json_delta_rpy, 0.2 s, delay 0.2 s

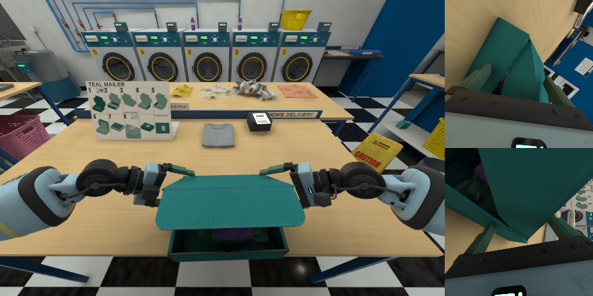R 445 -151 117, 24 78 -57, 42 44 79, 110. L 448 124 111, 22 -78 -58, 40 -47 78, 110. Base. Head 0 42. Camera 190 0 515, 74 0 -67, 0 -100 0

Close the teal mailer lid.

{"right": {"position": {"x": 2.1, "y": 0.3, "z": 0.7}}, "left": {"position": {"x": 2.8, "y": 0.7, "z": 0.5}}}
